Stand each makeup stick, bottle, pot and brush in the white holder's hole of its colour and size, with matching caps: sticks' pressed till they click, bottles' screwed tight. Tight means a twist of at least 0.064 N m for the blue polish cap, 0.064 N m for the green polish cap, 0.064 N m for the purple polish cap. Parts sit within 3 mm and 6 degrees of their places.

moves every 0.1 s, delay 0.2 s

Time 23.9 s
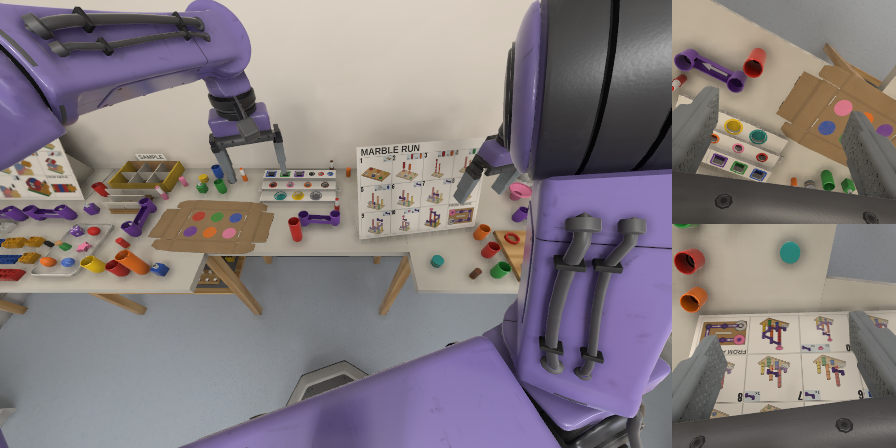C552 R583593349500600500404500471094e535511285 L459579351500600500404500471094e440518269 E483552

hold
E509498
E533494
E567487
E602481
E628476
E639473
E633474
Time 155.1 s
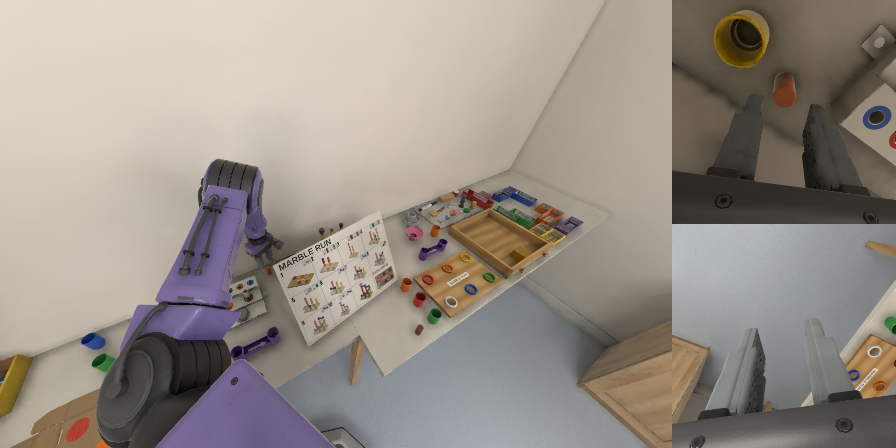C542 R623587262500600500409500541032e548510231 L432677394500600500445500417033e454558344 E535542

L500502500
L500510499
L499521499
L500531499
L499536499
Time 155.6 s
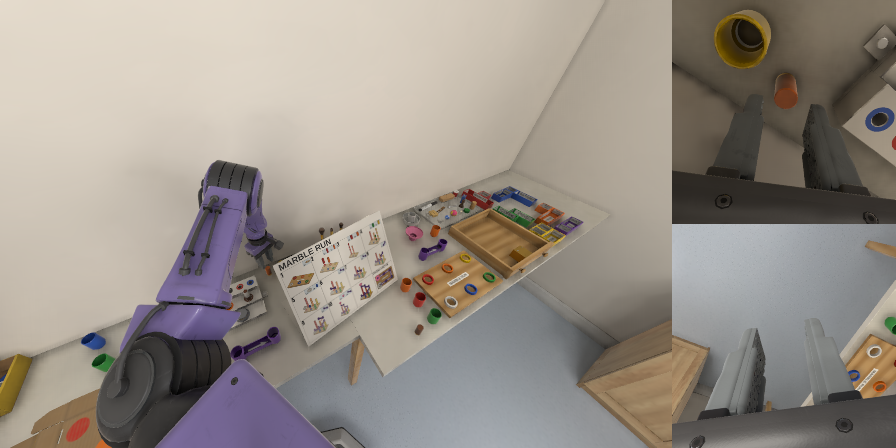C542 R623587262500600500409500541032e548510231 L432679394500600500445500416033e453559345 E535542

L500534500500499499500
L499527500
L500517500
L500508499500500500500
L500503499
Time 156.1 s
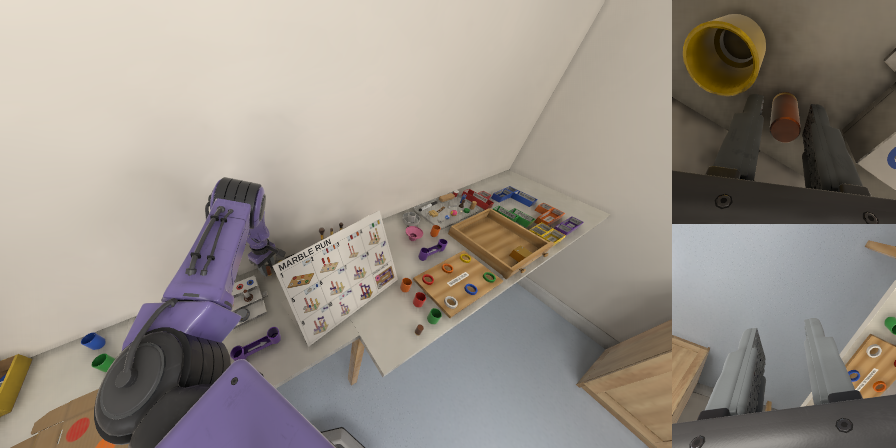C542 R623587262500600500409500541032e548510231 L432690394500600500446500416033e452569346 E535542

hold
hold
hold
L500500500500500500467
hold
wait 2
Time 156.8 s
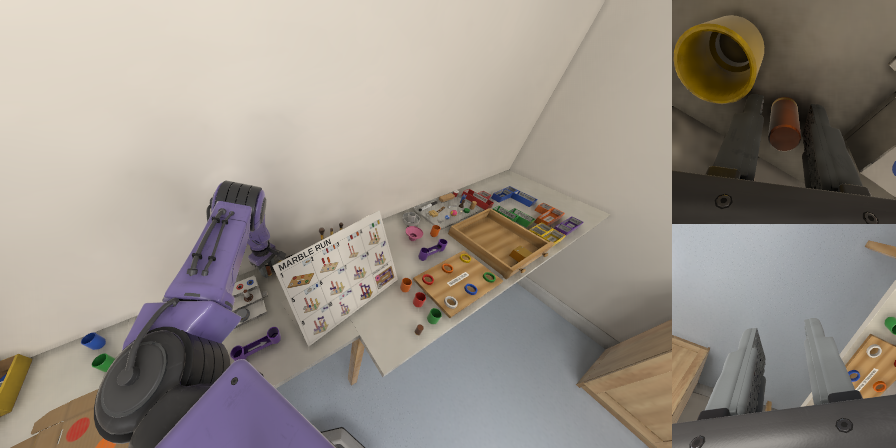C542 R623587262500600500409500541032e548510231 L432691394500600500446500416019e452570347 E535542

L499491499500502500500
L498475496500505500500
L493458489501509500500
L486447478500513500500
L477445465500516500500
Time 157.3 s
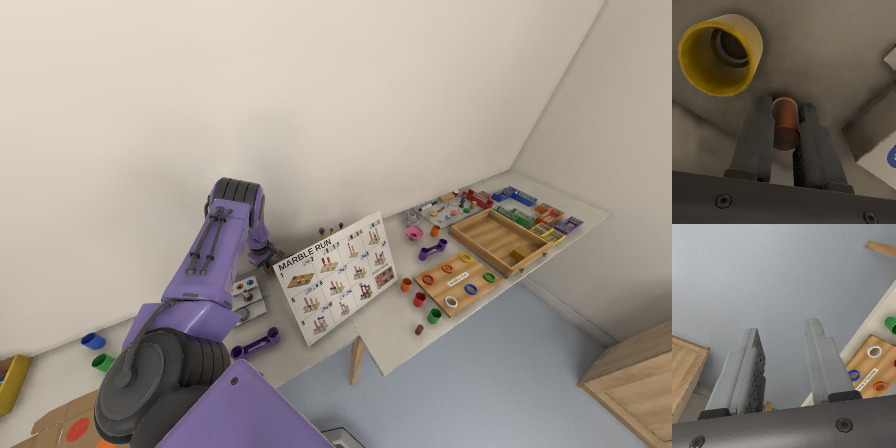C542 R623587262500600500409500541032e548510231 L431686393500600500442500418020e452564346 E535542

L469449454499517500500
L463458445499518500500
L460468440499518500500
L458479436499518500500
L457489434499518501500
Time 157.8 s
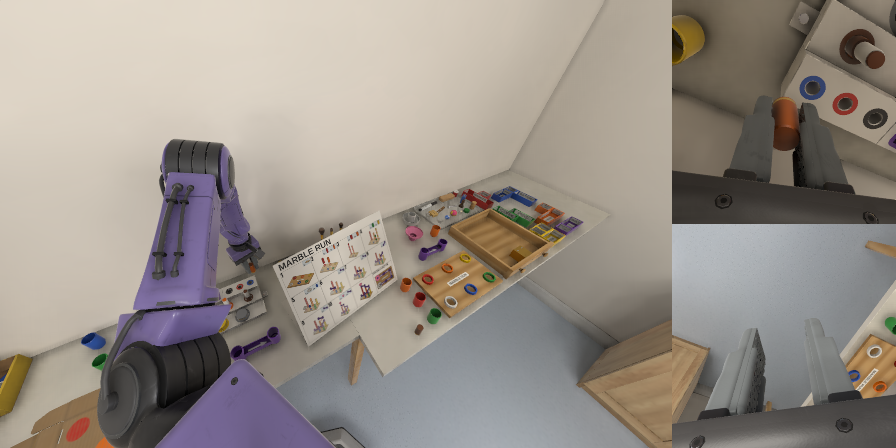C542 R623587262500600500409500541032e548510231 L420668378500600501426501433020e442542337 E535542

L462502439499517501500
L470514451499515501500
L480518466499511500500
L489514481
hold
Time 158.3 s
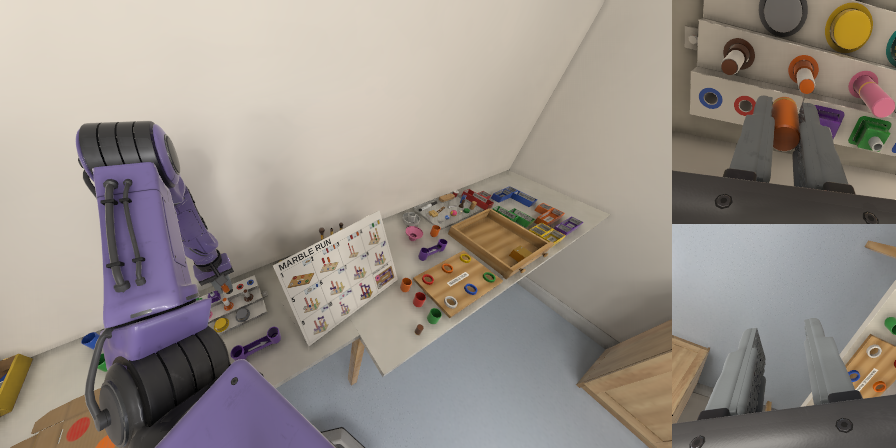C542 R623587262500600500409500541032e548510231 L407668357500600500414500450020e428536329 E535542

hold
L500501499
hold
hold
L500506500
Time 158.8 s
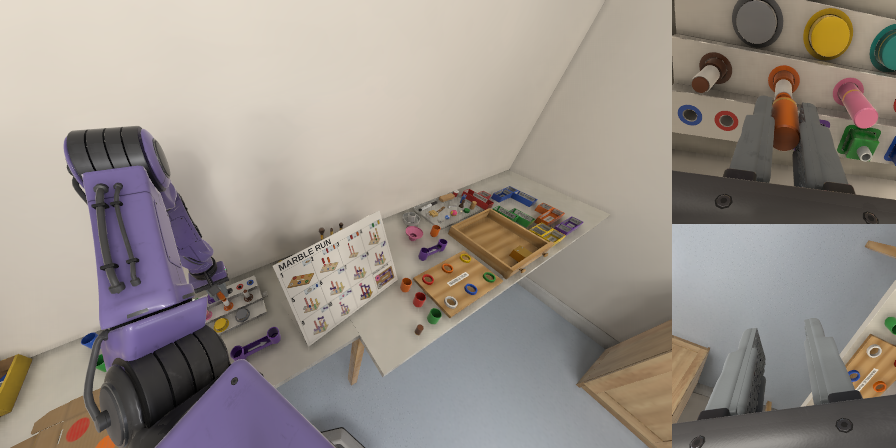C542 R623587262500600500409500541032e548510231 L405670355500600500412500452020e426537329 E535542

L500512500
L500519500
L500522500
L500524500
L500524500
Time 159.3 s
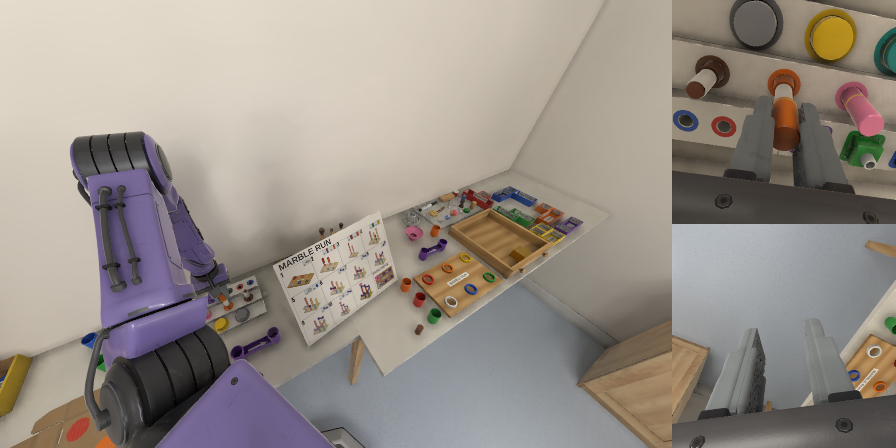C542 R623587262500600500409500541032e548510231 L405673355500600500412500452020e425540330 E535542

L500522500
L500518500
L500515500
L500514500
L500515500
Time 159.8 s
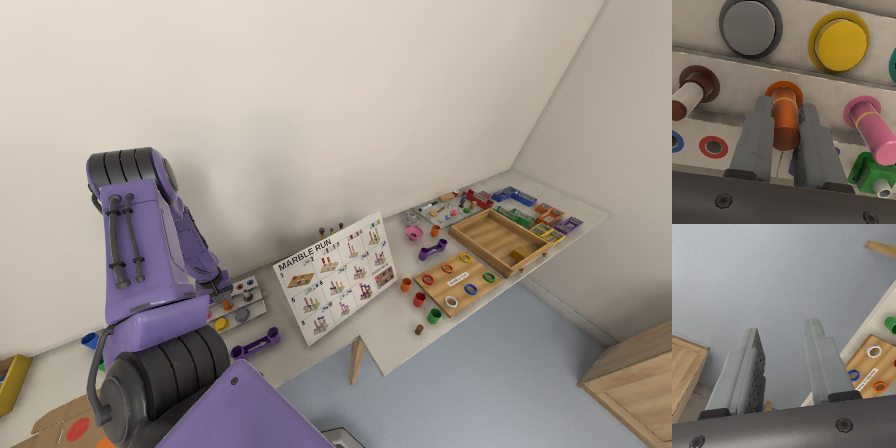C542 R623588262500600500409500541032e547510231 L405681355500600500412500452020e422547333 E535542

L500514500
L500508500
L500499500
L500494500500500500500
L500490500
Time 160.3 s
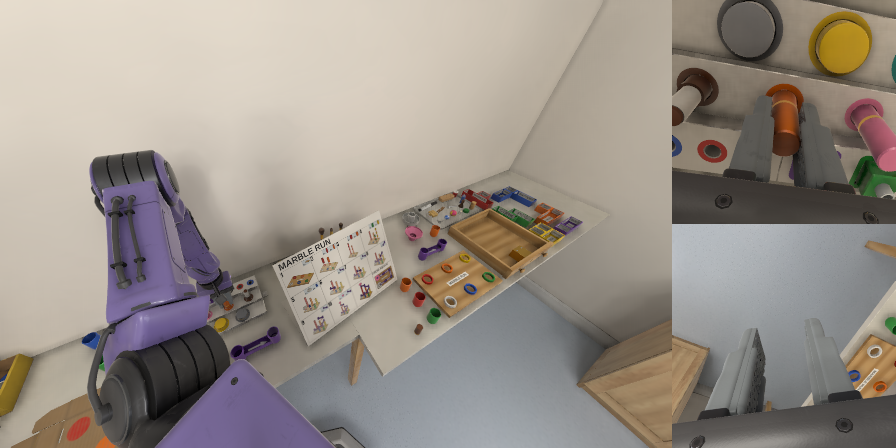C542 R623588262500600500409500541032e548510231 L405682355500600500412500452020e422548334 E535542

hold
L501492499
hold
hold
hold
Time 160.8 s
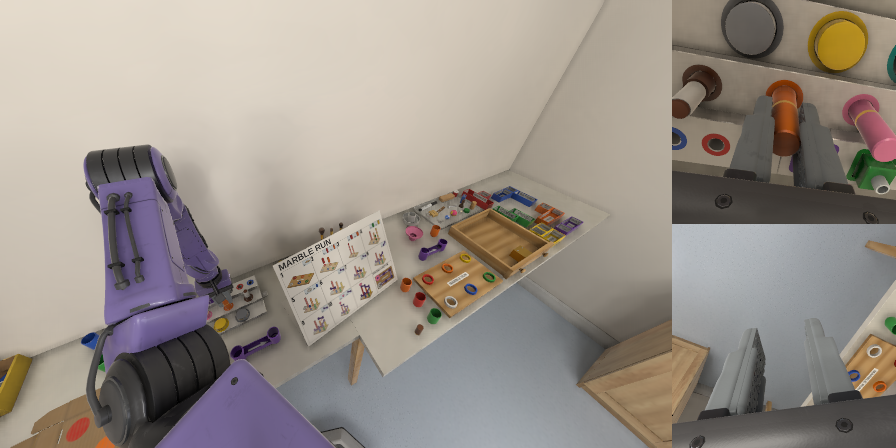C542 R623587262500600500409500541032e548510231 L405679355500600500412500452020e423545333 E535542

hold
hold
L500503500
L500506500
L500509500
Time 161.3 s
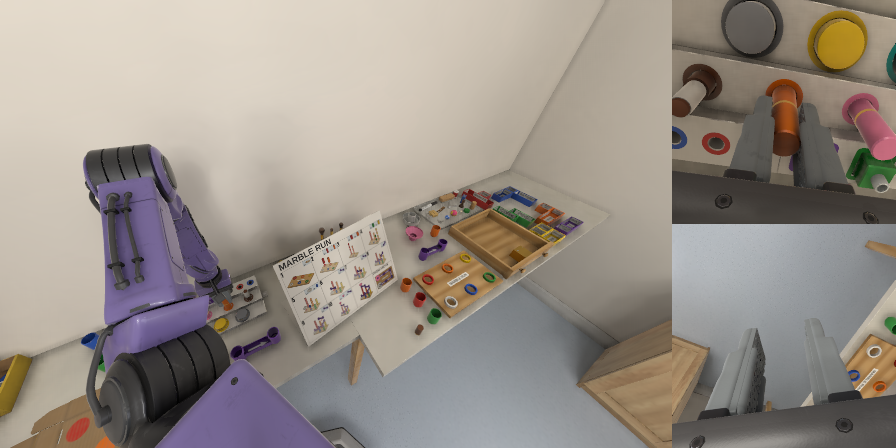C542 R623587262500600500409500541032e548510231 L406679355500600500412500452020e423545332 E535542

L500509500
L500507500
hold
hold
hold
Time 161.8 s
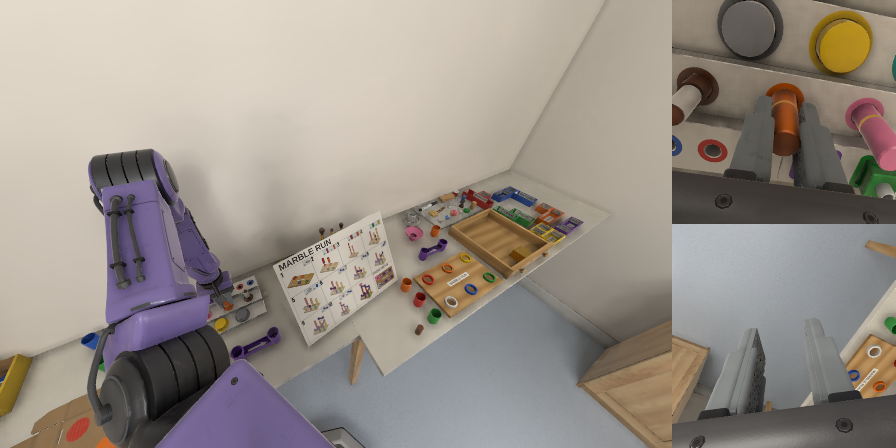C542 R623587262500600500409500541032e548510231 L406682355500600500412500452020e422548333 E535542

hold
L500502500500500500513
hold
hold
hold
hold
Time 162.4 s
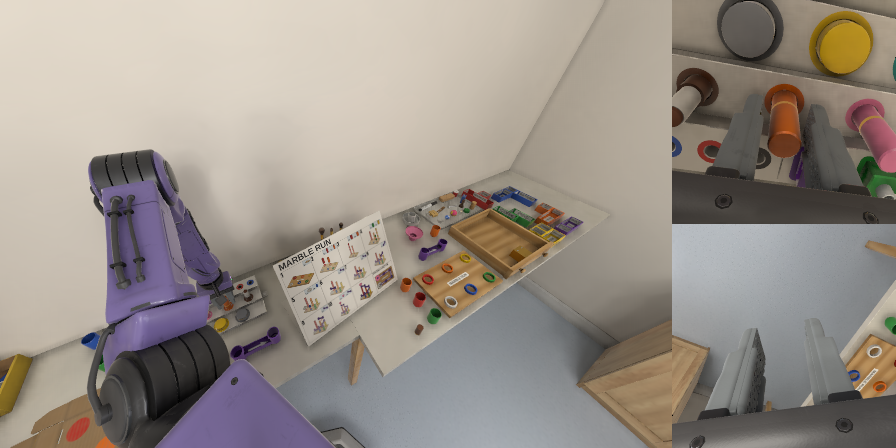C542 R623587262500600500409500541032e548510231 L405683355500600501412500452033e422548333 E535542

Le496500498
Le491499495
Le486500492
Le484500491
Le483501490
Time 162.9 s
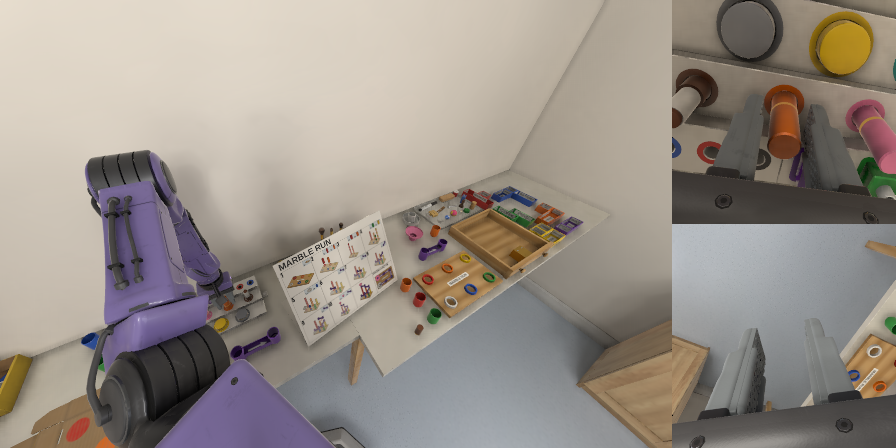C542 R623588262500600500409500541032e548510231 L405683355500600501412500452033e420548332 E535542

Le483501489
Le482501488
L501498500
L500487500e488491486
L501474499e494479483
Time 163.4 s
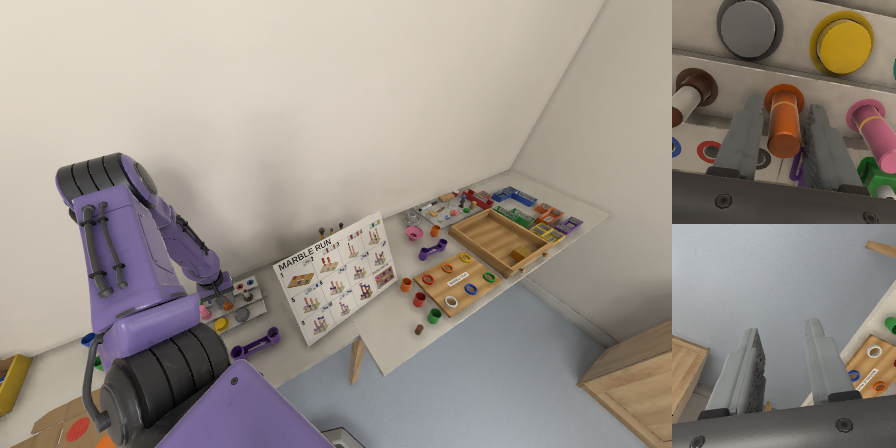C542 R623587262500600500409500541032e548510231 L405683355500600500412500452033e414548328 E535542

L506467495e501472483
L514468489499501499500e509470486
L528473479498502499500e518470491
L543478469497503498500
L554483461495505497500
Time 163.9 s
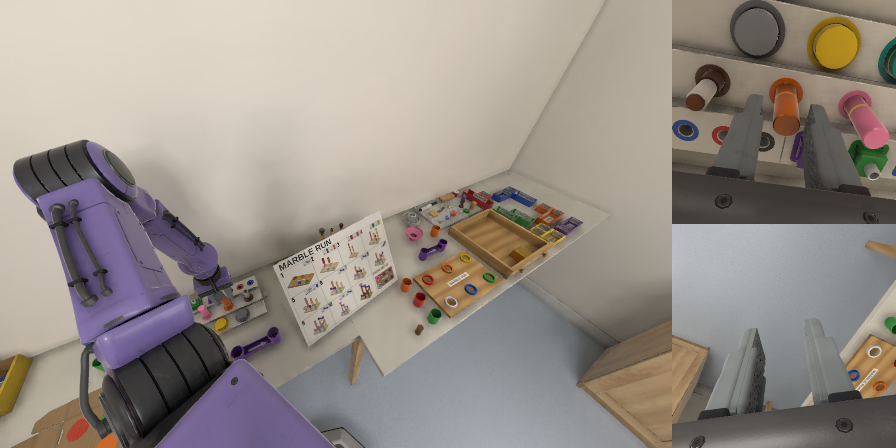C542 R623588262500600500409500541032e548510231 L408674353500600500412500452033e413541324 E535542

L561487457493506497500
L565490455491507496500
L567492456489508495500
L569495458488509495500
L570496460487510495500
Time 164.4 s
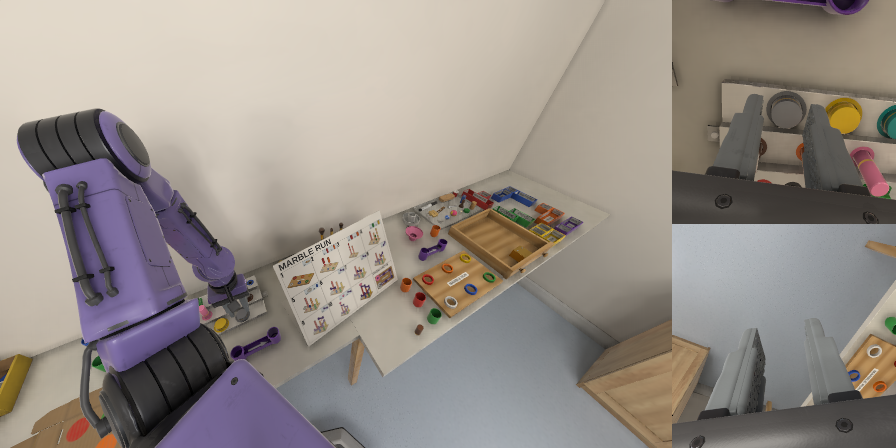C542 R623587262500600500409500541032e548510231 L428668339503600493409500458033e425531323 E535542

L571498463487510495500
L573498466487510495500
L574500470488510496500
L575501474490511496500e537511516
L576502479492510497500
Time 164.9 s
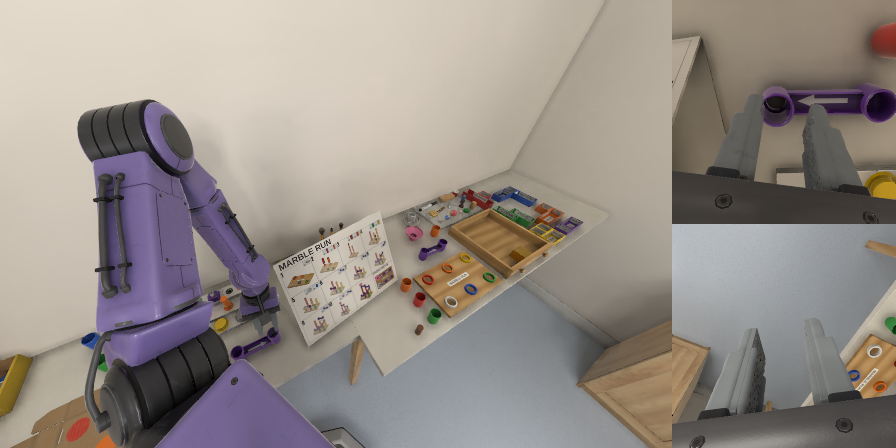C542 R623587262500600500409500541032e548510231 L454666325506597477405499470033e438530327 E535542

L577503484494510497500
L578503490497509498500
L579504494499509499500
L580505499502509499500
L580506503504508499500
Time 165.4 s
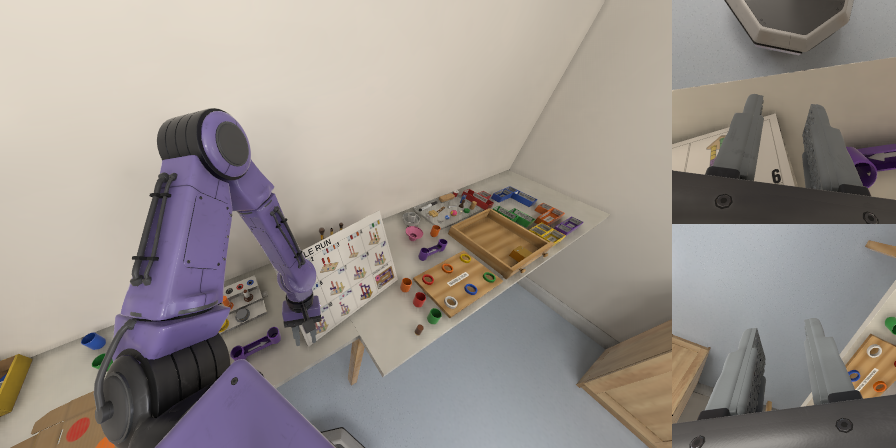C542 R623587262500600500409500541032e548510231 L482667318504595468401499483033e456534332 E535542

L580506508507508499500
L579506513509507499500
L578506517511506499500
L578506520512506499500
L578507522513506499500e550518477
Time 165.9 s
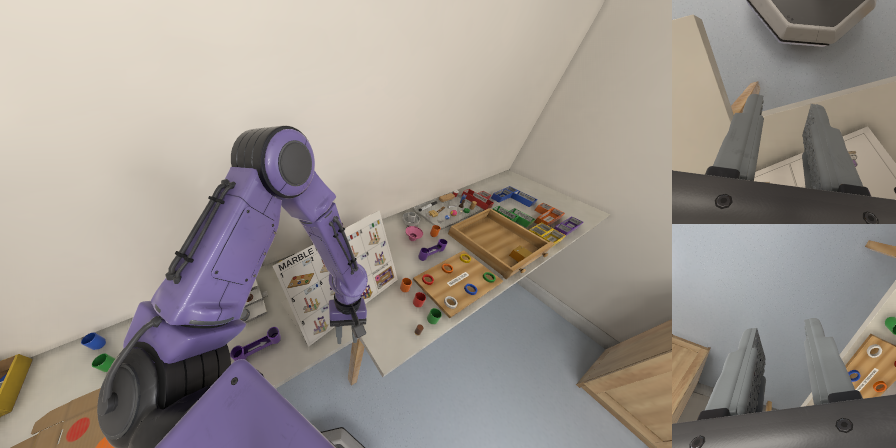C542 R623587262500600500409500541032e548510231 L511669321500597475400499494033e479537329 E535542

L578507524513505499500e546522478
L578507525513505499500e542526480
L577507526512504499500e540531480
L577508524510504498500e536537484
L577510520508504498500e528544492
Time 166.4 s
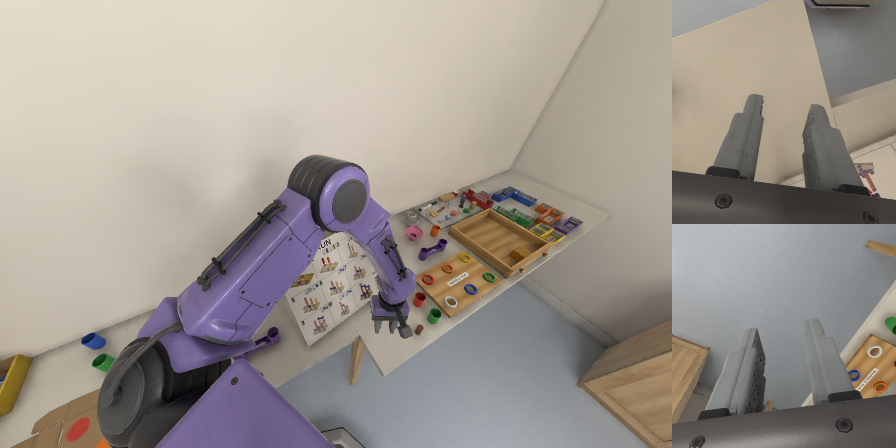C542 R623588262500600500409500541032e548510231 L542673330498600492400499502033e501546319 E535542

L570511513506503498500e520547499
L560511507e514547503
L541508504e507534503
Le504520502
hold
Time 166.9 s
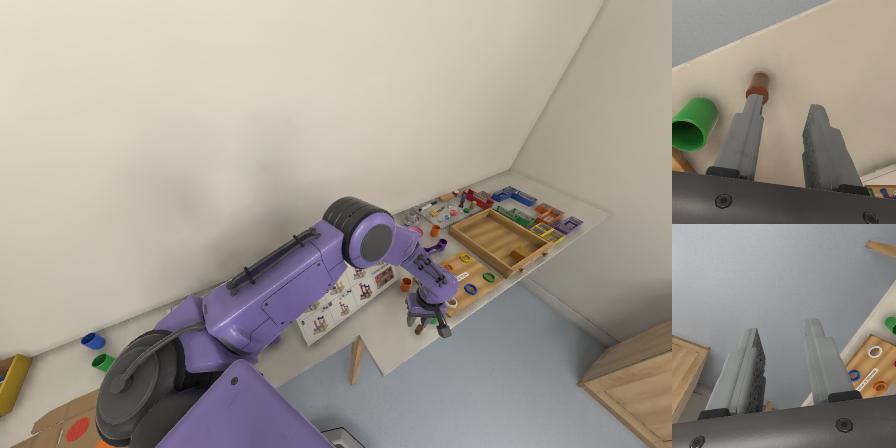C542 R623587262500600500409500541032e547510231 L566676335499600499400499506033e509563318 E535542

L503500501501500499500
hold
hold
L500510501
L500521501
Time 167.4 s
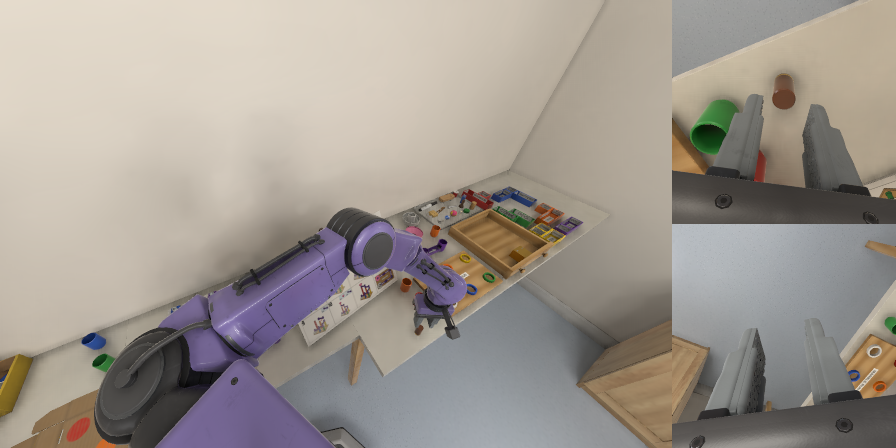C542 R623588262500600500409500541032e548510231 L569677335500600500400500506033e510565318 E535542

L500532501e501531505
L500537501e499536506
L500534501
L500527501
L500517500
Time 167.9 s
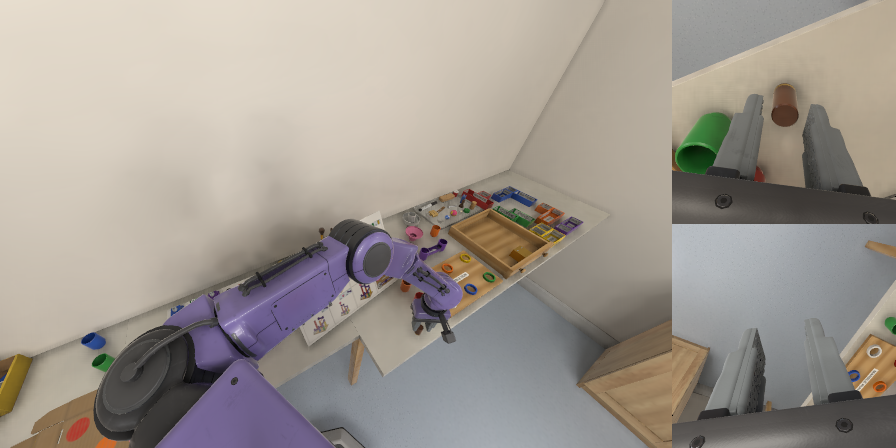C542 R623587262500600500409500541032e548510231 L569686335500600500400500506033e510571319 E535542

hold
hold
hold
hold
L500500500500500500467
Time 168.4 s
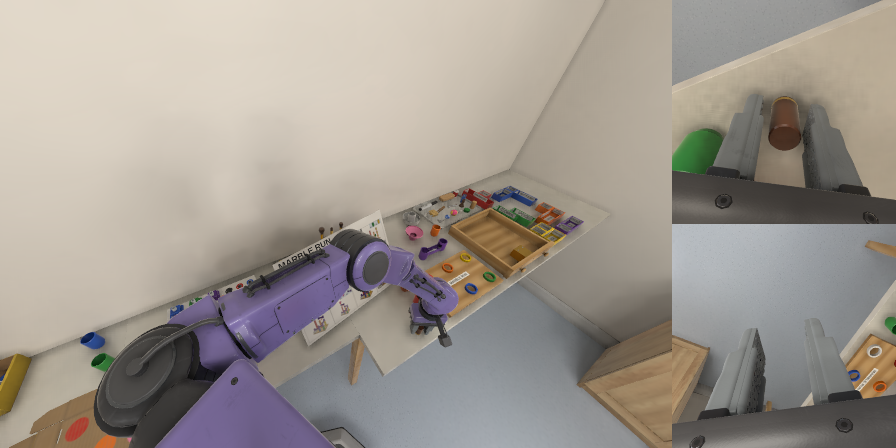C542 R623587262500600500409500541032e548510231 L569691336500600500400500506033e510578319 E535542

hold
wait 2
L499497500
L497484500500499500500
L494468499499498500500
L484452496497497500500
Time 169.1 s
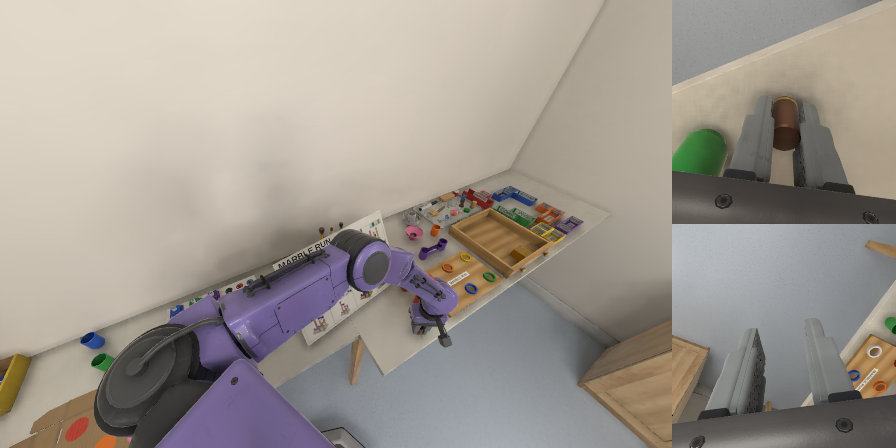C542 R623587262500600500409500541032e548510231 L569690335500600500400500506020e510577319 E535542

L472443493495496500500
L458442490493494501500
L448446487490493501500e457437519
L440453485488492501500
L435459483486491500500
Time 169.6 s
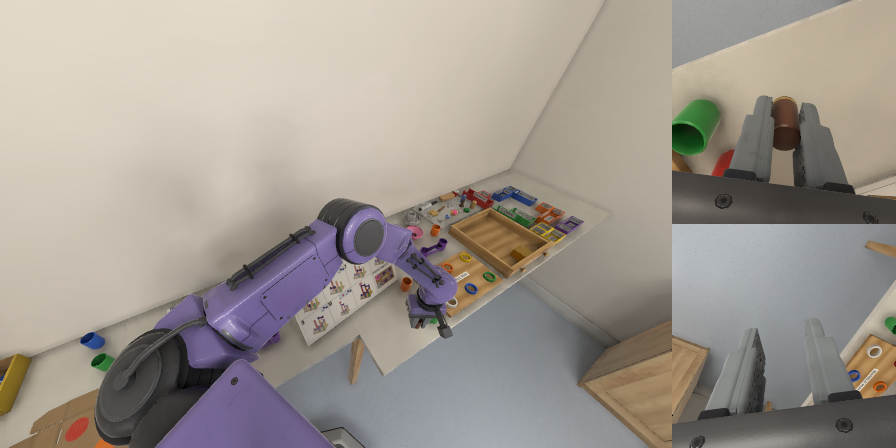C542 R623587262500600500409500541032e548510231 L560673334501600496400501501020e502555323 E535542

L432464483484490500500
L430468483484490499500
L428471483483489499500
L427474484484489498500e420481517
L426476486485489498500e417485512
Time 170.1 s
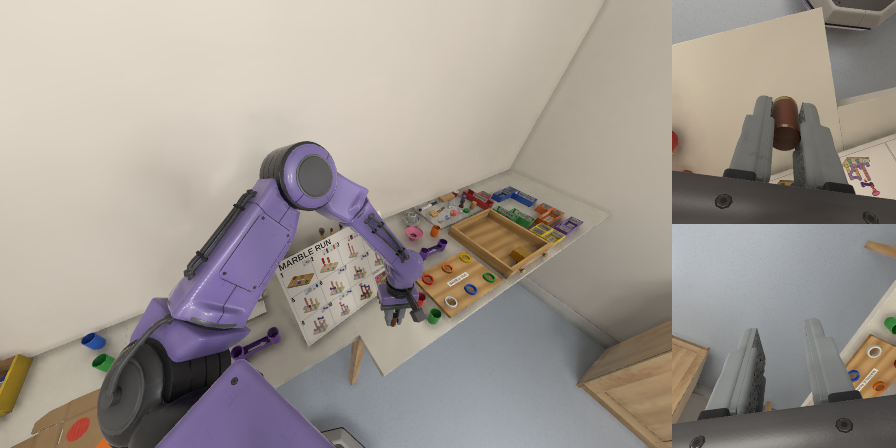C542 R623588262500600500409499541032e548510231 L536659328503598479401501488020e479540331 E535542

L426478489487490498500e416488505
L426480491489490498500e417490496
L426482494491490499500e419491488
L425484497494491499500
L425485501497492500500
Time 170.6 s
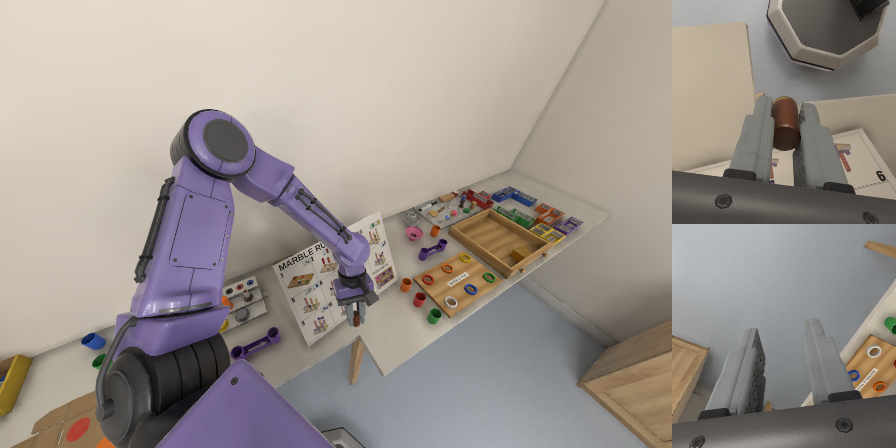C542 R623588262500600500409499541032e548510231 L511651325510593465403501475020e453535333 E535542

L424487505500493501500
L425489508502493502500
L425492513504494503500e476473458
L425494518507494504500e508462460
L425495525510495506500e529460465
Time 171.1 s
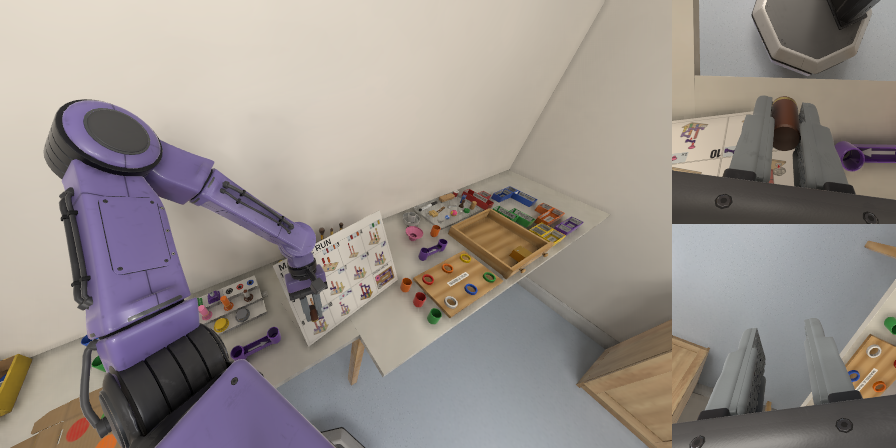C542 R623587262500600500409500541032e548510231 L483645326515592463407501464020e427530323 E535542

L425497531512495507500e534466473
L426499537514495508500e531478484
L427503541515496508500e527488496
L429509545515497508500e524497509
L432514548514497508500e519507519
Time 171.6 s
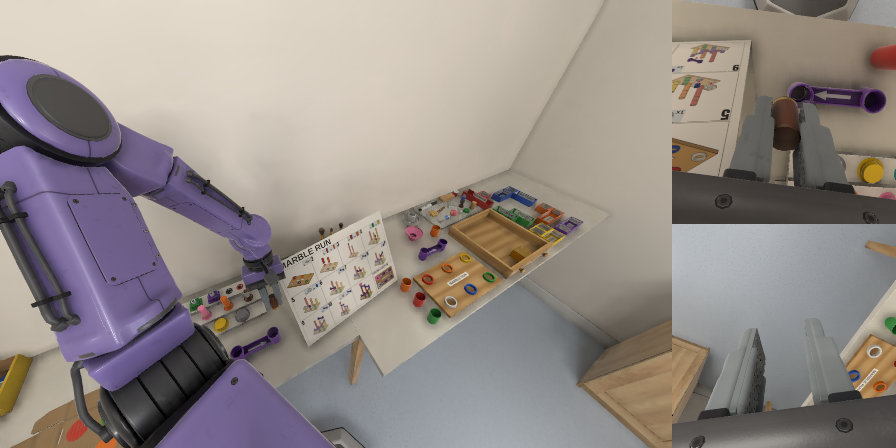C542 R623588262500600500409500541032e548510231 L456643335513596475409501458020e431518310 E535542

L437522550513497508500e508517528
L443530550512497507500
L451542546511498506500
L460552539509498505500
L471555528
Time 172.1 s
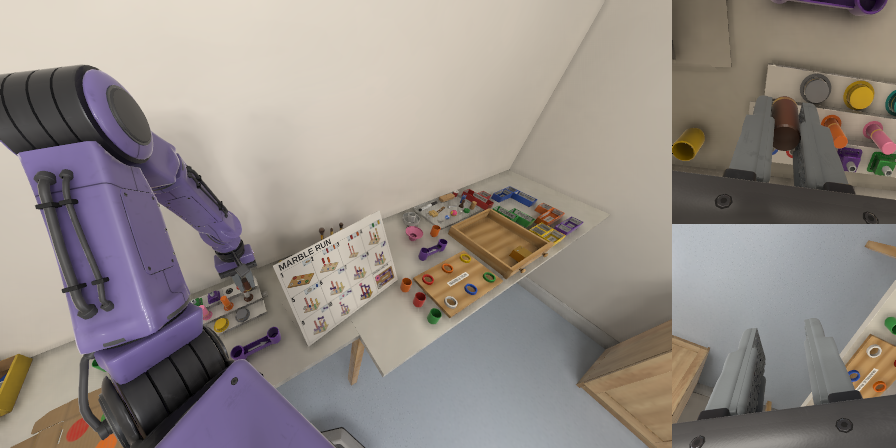C542 R623588262500600500409500541032e548510231 L432649352505600492411501454020e436521317 E535542

L482551518504499503500
L490536510
hold
hold
hold
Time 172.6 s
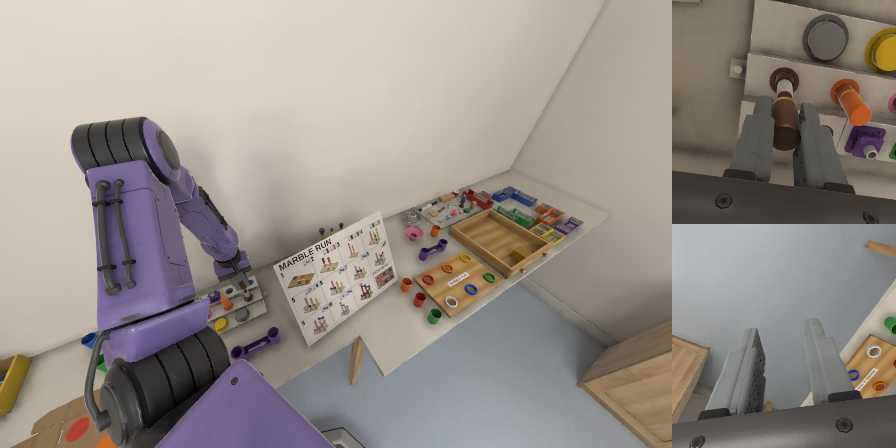C542 R623587262500600500409500541032e548510231 L421669362501600499412500452020e430537330 E535542

hold
hold
L500503500
L500505500
L500509500
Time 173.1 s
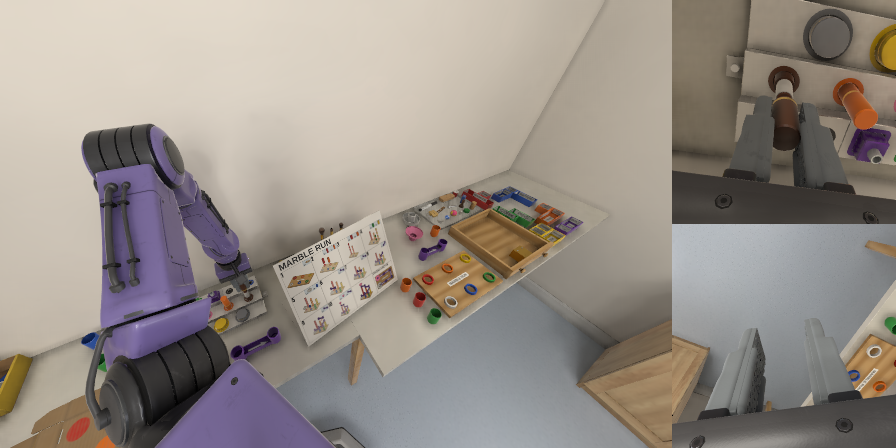C542 R623587262500600500409500541032e548510231 L421670363500600500412500452020e430538331 E535542

L499513500
L499518500
L500522500
L500523500
L500523500
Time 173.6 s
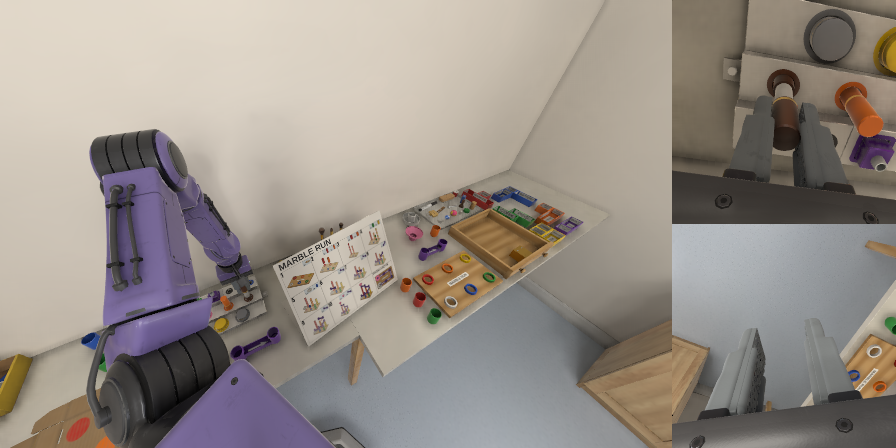C542 R623587262500600500409500541032e548510231 L421674363500600500412500452020e429542333 E535542

L500520500
L500517500
L500514500
L500515499
L500516499
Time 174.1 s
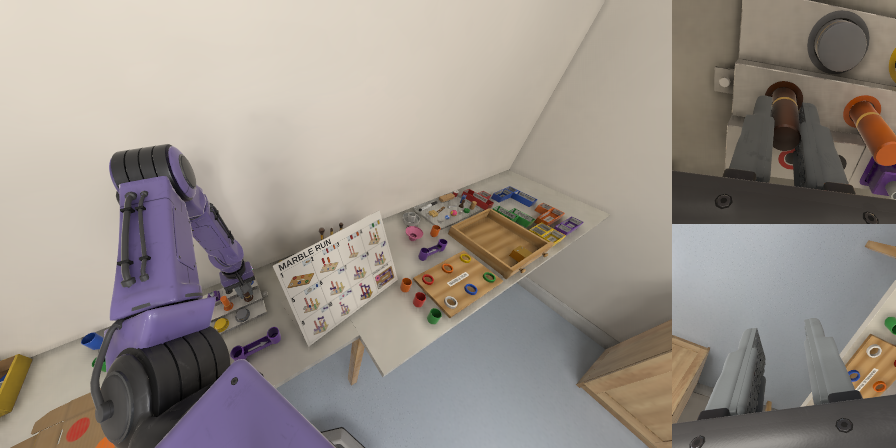C542 R623588262500600500409500541032e548510231 L420681364500600500412500452020e428547336 E535542

L500515499
L499506500
L499496500
L499491500
L499488500
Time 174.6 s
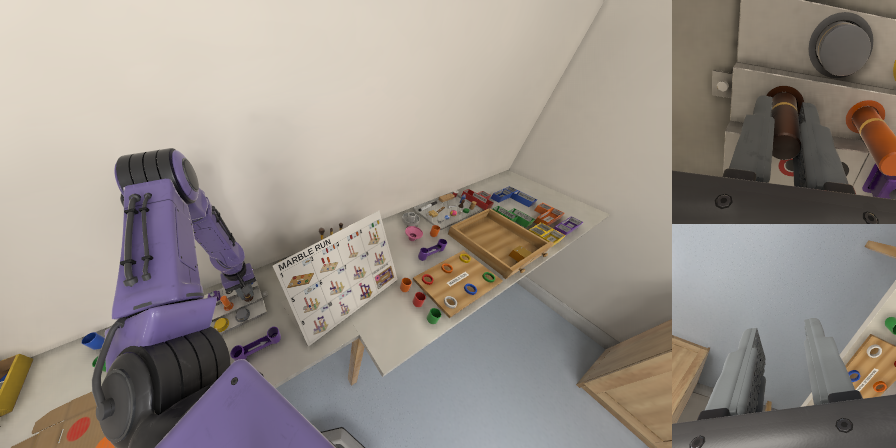C542 R623588262500600500409500541032e548510231 L421683363500600500412500452020e428549337 E535542

L500489500
hold
hold
L500499500
hold
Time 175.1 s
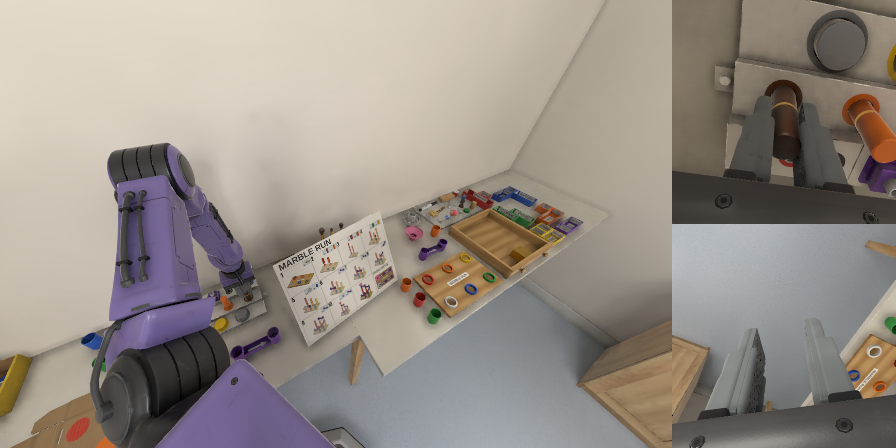C542 R623587262500600500409500541032e548510231 L420680363500600500412500452020e429546335 E535542

hold
hold
L500503499
L500506500
L500509500
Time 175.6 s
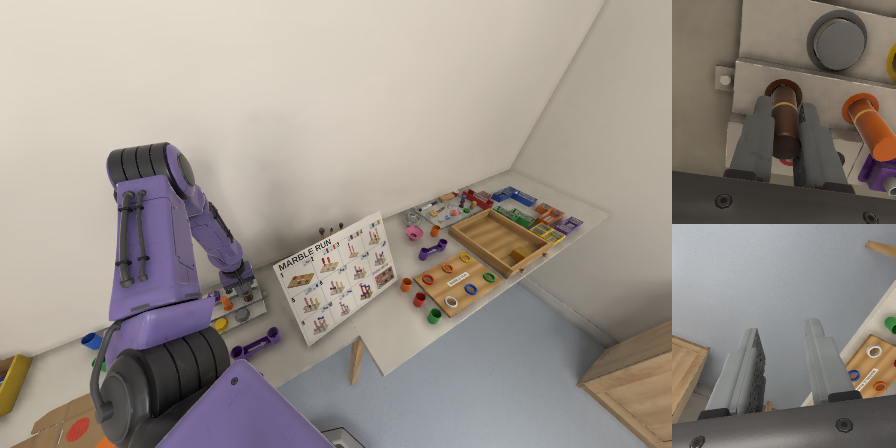C542 R623587262500600500409500541032e548510231 L421680363500600500412500452020e429546335 E535542

L500510500
L500508500
hold
hold
hold
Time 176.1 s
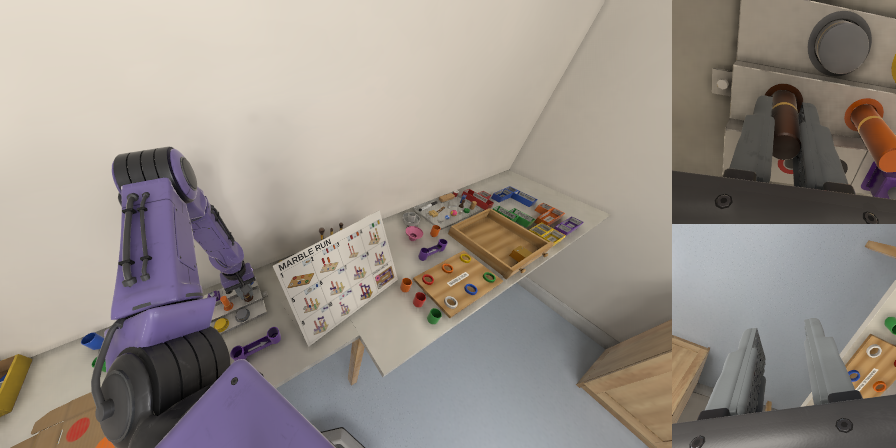C542 R623587262500600500409500541032e548510231 L421683363500600500412500452020e428549336 E535542

hold
hold
L500501500500500500513
hold
hold
hold
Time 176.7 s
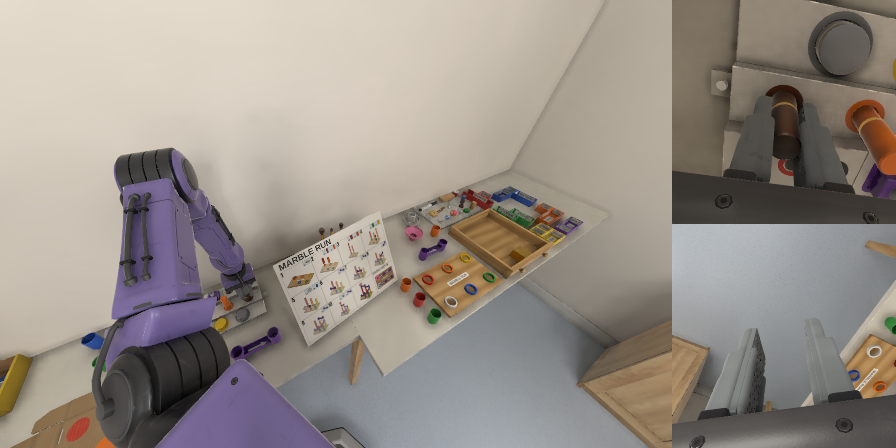C542 R623588262500600500409500541032e548510231 L421683363500600500412500452023e428549337 E535542

L500492499
L500480499
L500469499
L501465498
L501461493
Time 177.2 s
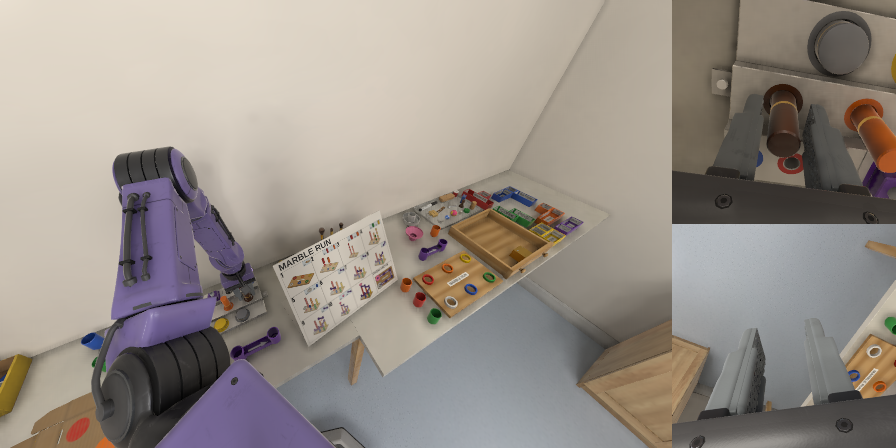C542 R623587262500600500409500541032e548510231 L421682363500600500412500452033e429547336 E535542

L501454487
L501451483
L502453482
L502464484
L501478490
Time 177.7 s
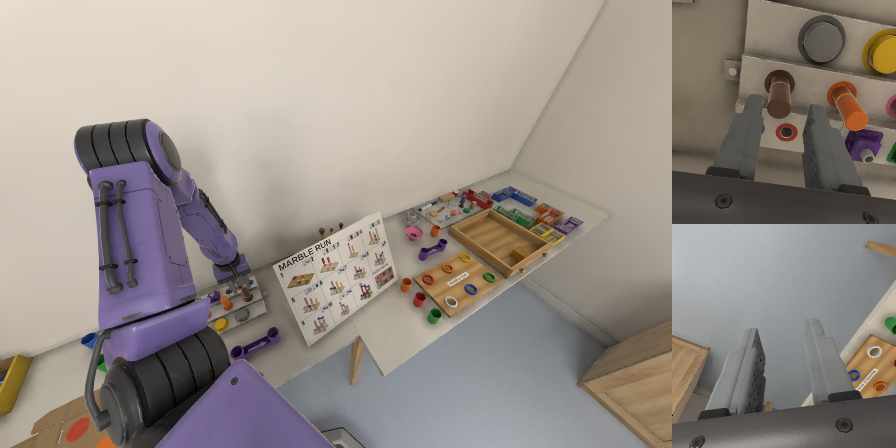C542 R623587262500600500409500541032e548510231 L421666360500600500412500452033e431534328 E535542

hold
hold
hold
hold
hold
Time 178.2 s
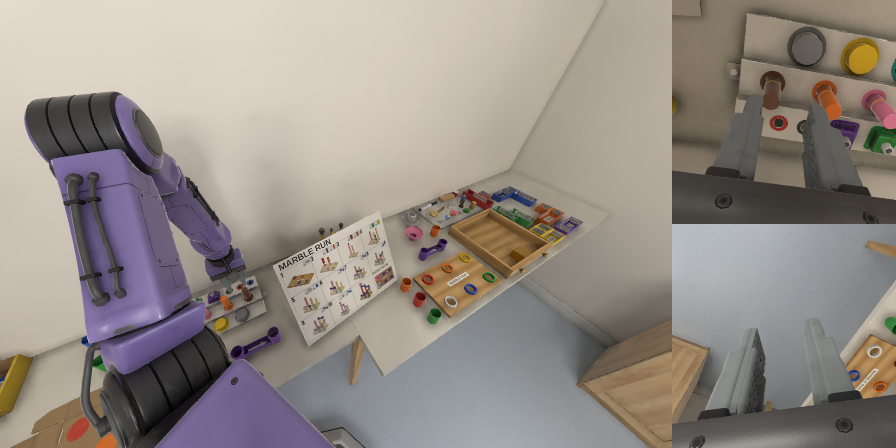C542 R623587262500600500409500541032e548510231 L421657356500600500412500452033e433526322 E535542

B500500501
B501500506
B502500512
L500500500 B504500520
B505500526
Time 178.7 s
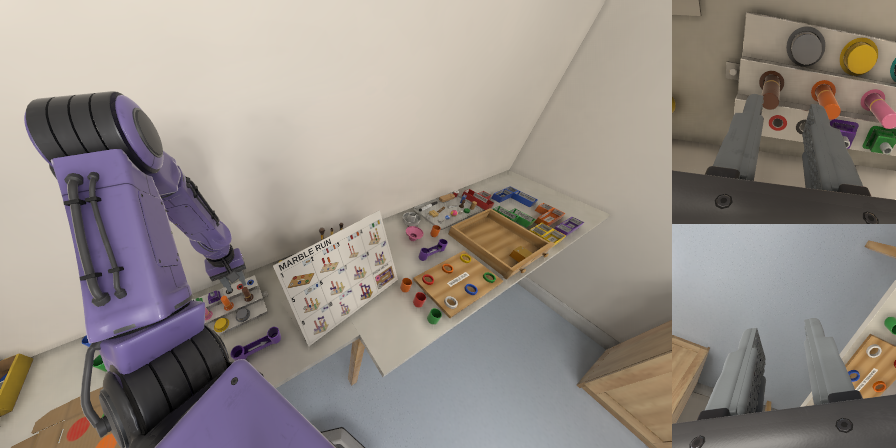C542 R623588262500600500409500541032e548510232 L421657357500600500412500452033e432526322 E535542

R500500501 L499500500 B506500533
R500500501 B506500539
B507500545
L499500499 B509500550
R499500501 L499500499500499500500 B510501556
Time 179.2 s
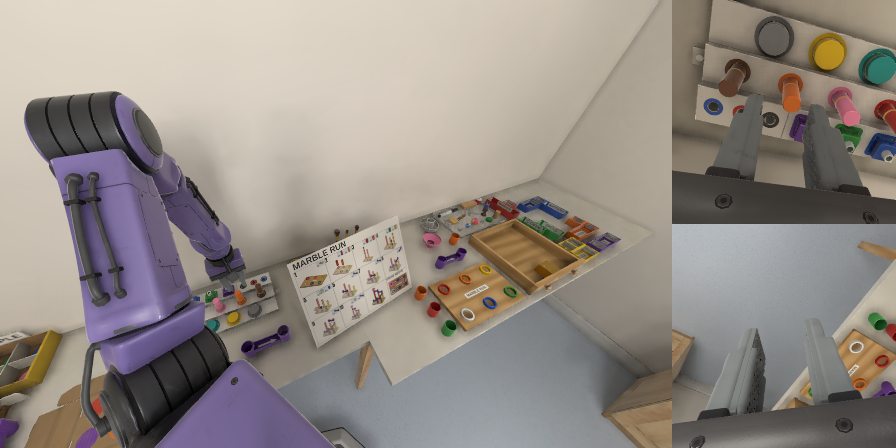C542 R623588262500600500409500541032e548510231 L421657356500600500412500452033e432526322 E535542

B511501562
B511501566
B512501570
B513501574
B514501578
